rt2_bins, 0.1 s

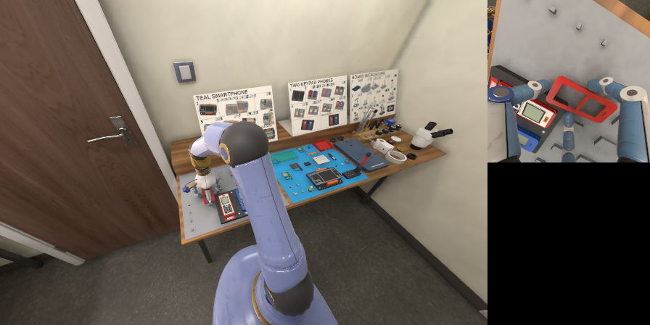R 474 137 20, -16 3 -99, 99 0 -16, 64, tips 0 -40 141, 35 20 142, -35 20 142. Base. Camera 18 124 648, 68 -23 -69, -32 -95 0

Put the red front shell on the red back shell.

0 128 128 128 128 128 128 156 128 130 127 127 127 128 129 128 128 128 128 128
